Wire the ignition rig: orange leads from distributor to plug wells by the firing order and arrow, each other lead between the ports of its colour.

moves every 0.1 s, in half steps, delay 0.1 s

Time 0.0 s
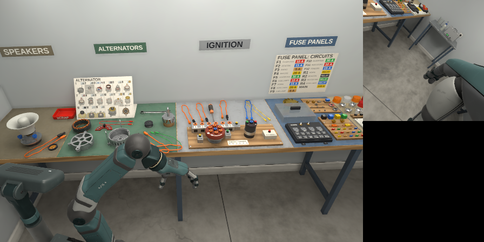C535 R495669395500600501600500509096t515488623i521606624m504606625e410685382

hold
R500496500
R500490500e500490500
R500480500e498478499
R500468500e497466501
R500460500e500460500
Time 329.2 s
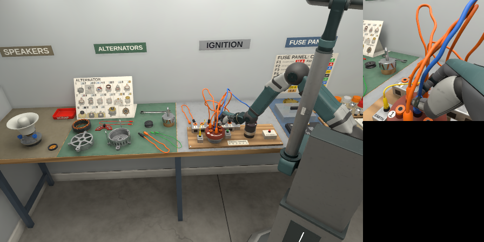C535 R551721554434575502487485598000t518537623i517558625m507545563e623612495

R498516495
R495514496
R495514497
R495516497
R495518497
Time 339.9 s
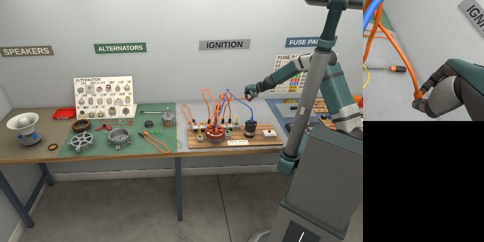C535 R607700593502598522450482585001t515536624i516560625m507544563e650597497

R519476396494510513500
R503492393490512520500
R490506393488514525500
R477516396486516529500
R459530409483520536500
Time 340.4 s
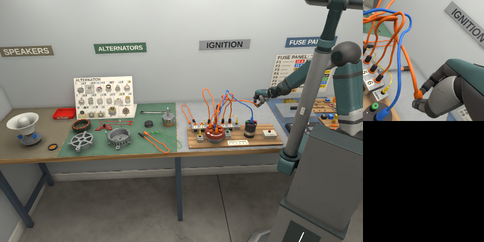C535 R611695564488598517463480590001t515536624i516560625m507544563e657584477

R444540428481524544500
R431550454482526547500
R423554472481524549500
R415550488480522546500
R406546501482518542500t505530486
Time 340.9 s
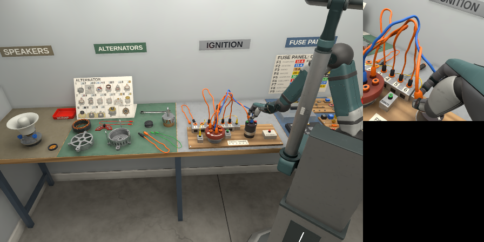C535 R595706547453588508491487599001t515536624i516560625m507544563e649588481

R401536521486512533500
R402526537490506524500
R411522541494504517500
R423522540495500511500
R438520537t501530486
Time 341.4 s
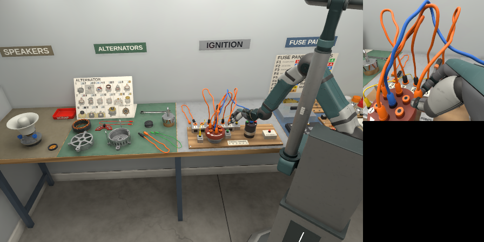C535 R569715553431572503503499600001t519536624i516560625m507544563e633602492

R455516529
R478508518502498501500
R495502506t501532485i506469485
hold
hold
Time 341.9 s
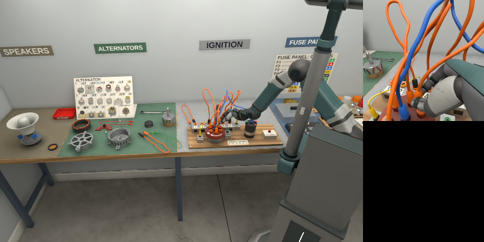C535 R558719559429571502502500600001t519536624i516560625m507544563e627608496

R502502501506494492500
R502506501513488486500
R502510501513488486500
R502512501510490489500
R502508501
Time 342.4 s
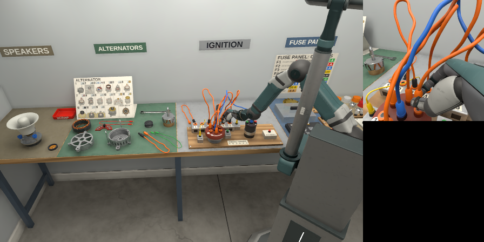C535 R559720559434575502495493600001t519537624i516560625m507544563e627609496

hold
hold
R498502499
R498504499
R498504499
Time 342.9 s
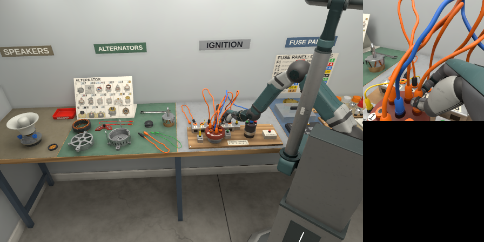C535 R559722560436577503493491599001t519537624i516560625m507544563e626610497

R501504498
R501506498
R501506498
R498506499
R496506498
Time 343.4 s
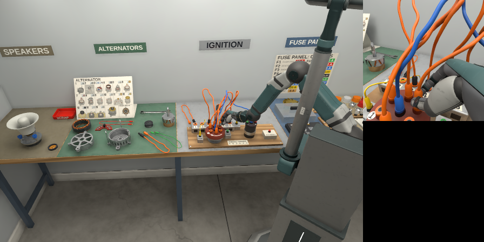C535 R559723559436577503493491599001t519537624i515560625m507544563e626611497

R498506495
R501508494
R503508495
R502508496
R501508498
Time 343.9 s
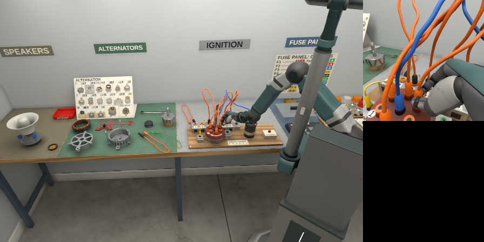C535 R559724559436577503493491599000t519537624i515561625m507544563e626611498

R501510498
R499510497
hold
hold
R499504497t500524490i505474489
